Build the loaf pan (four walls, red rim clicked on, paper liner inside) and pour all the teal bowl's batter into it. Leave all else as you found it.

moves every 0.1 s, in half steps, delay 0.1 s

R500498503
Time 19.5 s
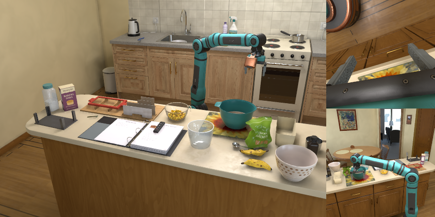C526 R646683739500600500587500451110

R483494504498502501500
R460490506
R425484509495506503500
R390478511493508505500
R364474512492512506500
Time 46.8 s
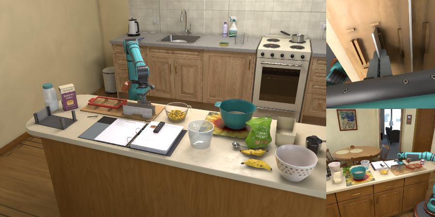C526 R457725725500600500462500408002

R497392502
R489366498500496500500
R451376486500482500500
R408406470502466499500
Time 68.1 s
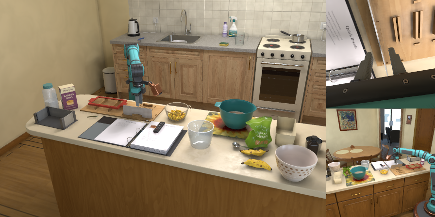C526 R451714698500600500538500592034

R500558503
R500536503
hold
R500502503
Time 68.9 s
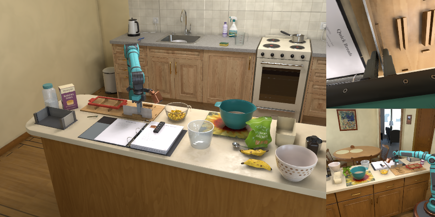C526 R451725698500600500538500592003

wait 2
R500470503
R500438503
R497390502
R488362501
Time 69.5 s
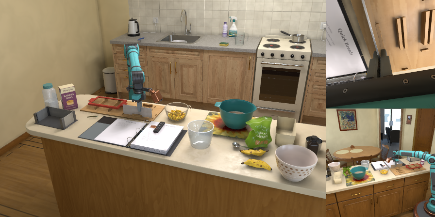C526 R451722698500600500538500593002

R448372495
R400406490
R356450484
R334478480
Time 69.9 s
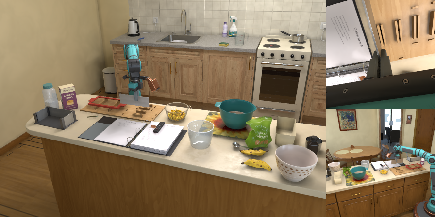C526 R445702697500600500538500593002

R327492480
R325496481
R325498481498502501500
R324498480
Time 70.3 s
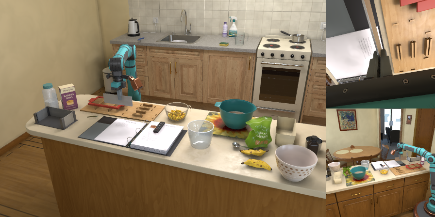C526 R421700694500600500538500593002

R324500480
R321500479501502502500
R322500481
R322500481
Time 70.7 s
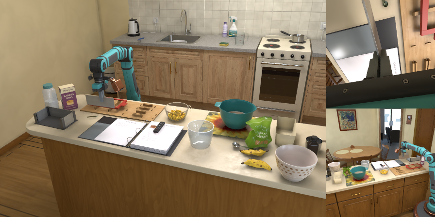C526 R390700690501600500539500592002

R324500480
R324498480
R323500478500502503500
R323500478
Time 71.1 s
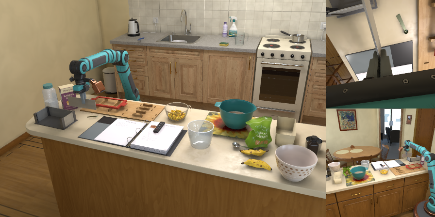C526 R361700686501600500539500592002

R324500480
R327500480
R329502479
R340510481
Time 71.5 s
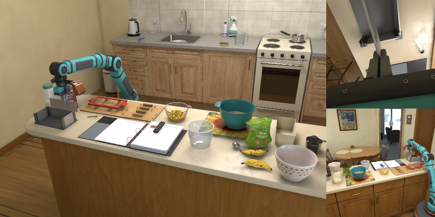C526 R333700682500600500540500592002

R378526486500502500500
R422540494
R464534498
R490518500500500503500
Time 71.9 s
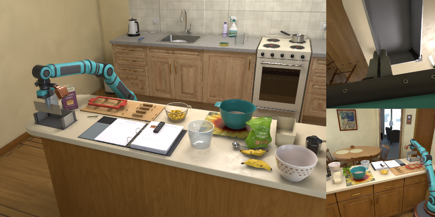C526 R312703679501600500540500591002

hold
hold
hold
hold
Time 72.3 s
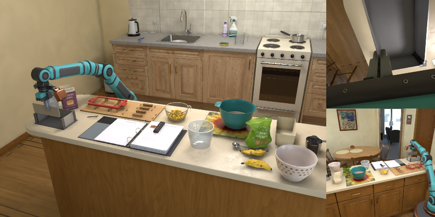C526 R309707679500600500541500591002

hold
R504496502
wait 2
R504498502
R504504502
R504508502
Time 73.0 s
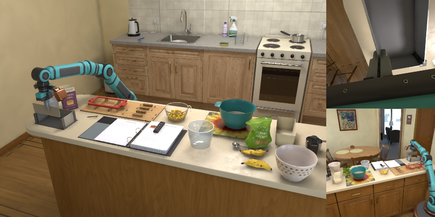C526 R309707679500600500541500591002

R504510502
R503510500
R501510502
R501512502
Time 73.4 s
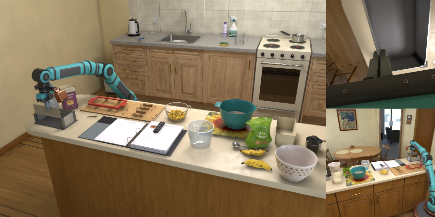C526 R309709679500600500541500591002

hold
hold
hold
hold
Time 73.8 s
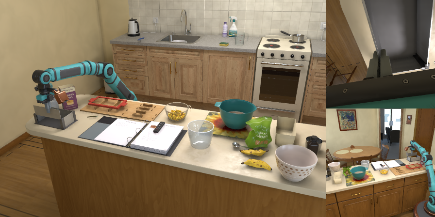C526 R309711679500600500541500591002

R501514502
R501534502
R501554502
R501564502
R501558502
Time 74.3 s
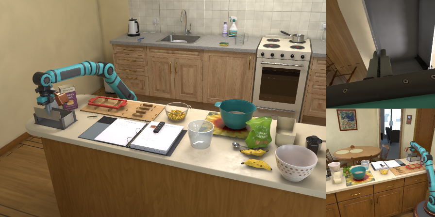C526 R309715679500600500541500591002

R502548503
R502532503
R502522503500500500532
R501512502
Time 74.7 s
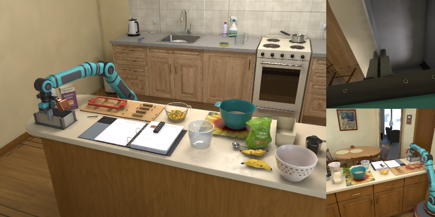C526 R309724679500600500541500591002

hold
hold
hold
hold
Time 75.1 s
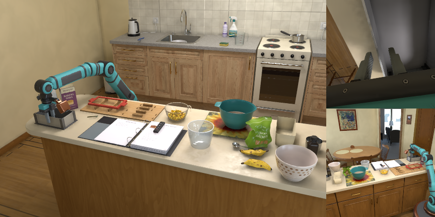C526 R309726679500600500541500591034

R501470502
R506444505
R529418524
R559416546
R595436572
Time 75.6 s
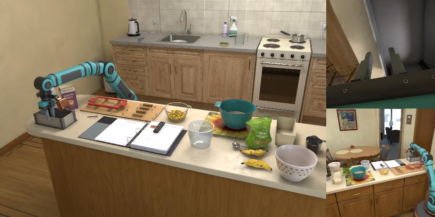C526 R310720679500600500541500591034

R619464590500498500503
R632488600
R637496607
R639498607
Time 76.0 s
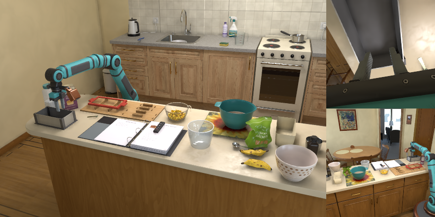C526 R327712692499600500540500592037

R638498608
R638498606
R637498607499498498503
R638498606
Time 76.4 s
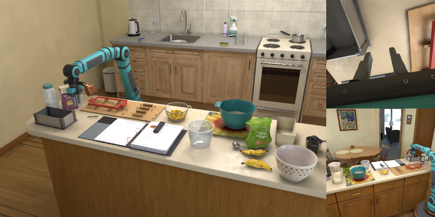C526 R349712709499600500540500592037

R638498608
R639498607
R638498606502498499500
R638498606
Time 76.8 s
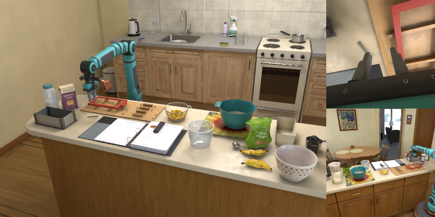C526 R372713726499600499539501592040

R637498607502498499503
R635498605
R628498601
R603508579
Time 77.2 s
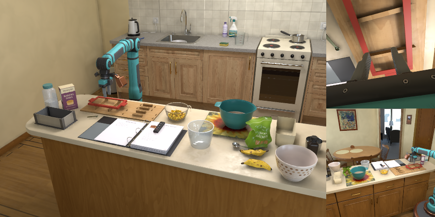C526 R391713741499600500538500592043

R571518555
R538518530
R516512513
hold
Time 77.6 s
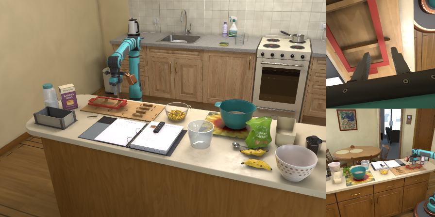C526 R408715754499600500538500593043

R502498503499500498500
hold
hold
R498512501
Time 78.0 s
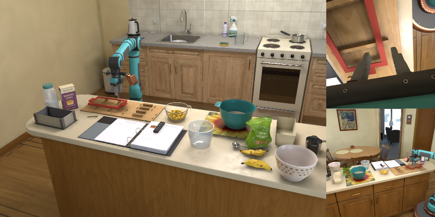C526 R408716755500600500538500592043

R498530501
R498550501
R498560501
R500558503
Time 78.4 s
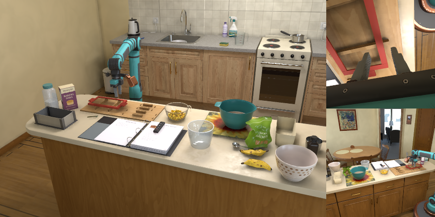C526 R408719755500600500538500592043

R500548503
R500530503
R501514502
hold
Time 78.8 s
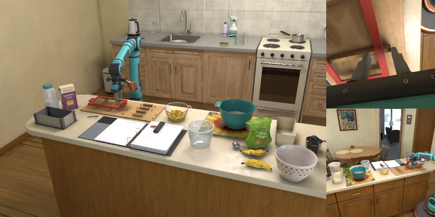C526 R408728755500600500538500592043

R501498502500500500460
R501498502500500500460
R500498503500500500469
hold
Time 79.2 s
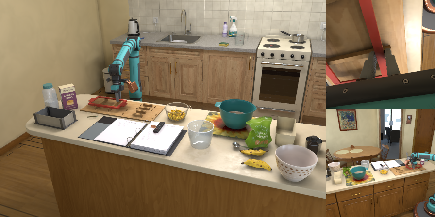C526 R408729755500600500538500592016

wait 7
R500500503
hold
hold
R500472503
R497440500
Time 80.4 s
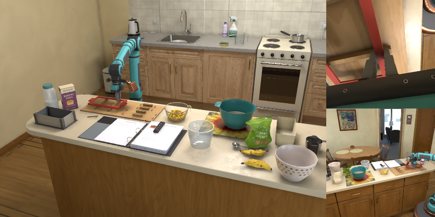C526 R408729755500600500538500593015

R487396485
R474370467
R455362439
R440368415
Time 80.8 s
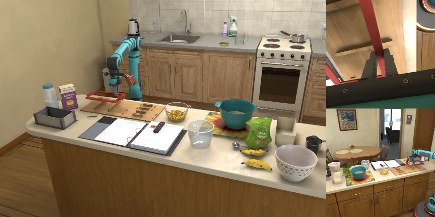C526 R405713752500600500538500593015

R428376401
R423380395
R418384394
R412390393498502501500
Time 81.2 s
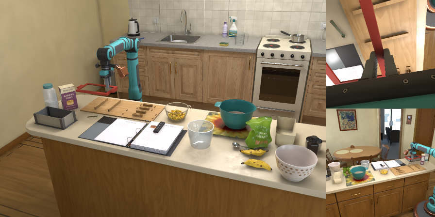C526 R396696738501600500538500592015

R396410395
R381438398
R365482409501502502500
R356522421
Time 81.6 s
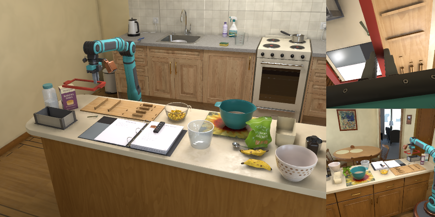C526 R378679719501600499539500592015

R352560440501502502500
R356586455
R361600466498502501500
R363606469
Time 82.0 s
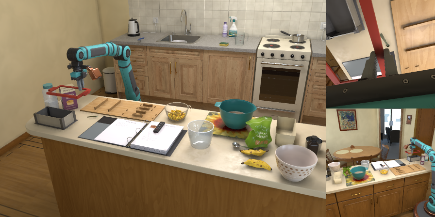C526 R355689708501600500540499592015

R372610471
R384612474500502503500
R417602483
R450584491
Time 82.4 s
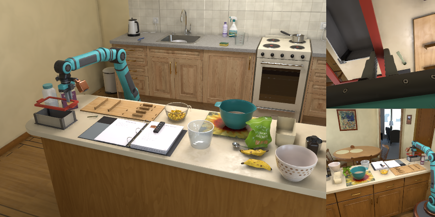C526 R336704704501600500540500592015

R479552498
hold
hold
R501500502
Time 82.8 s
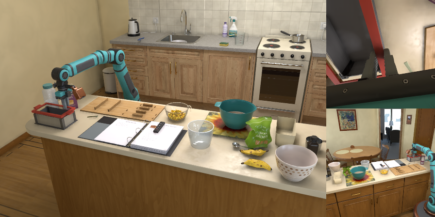C526 R330716703500600500541500591015

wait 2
R501498502
R500502500
R500506500
R500510500
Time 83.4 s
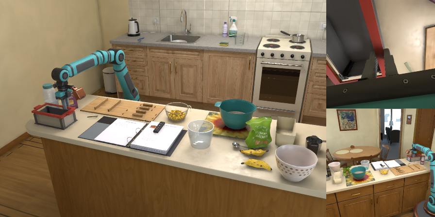C526 R330716703500600500541500591015

R501510502
R501510502
R501510502
R501510502
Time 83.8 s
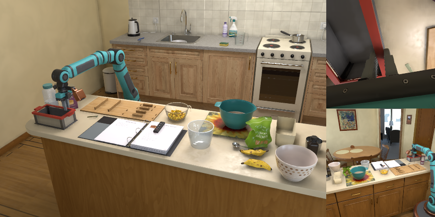C526 R329718702500600500541500591015

R501508502
R501504502
hold
hold
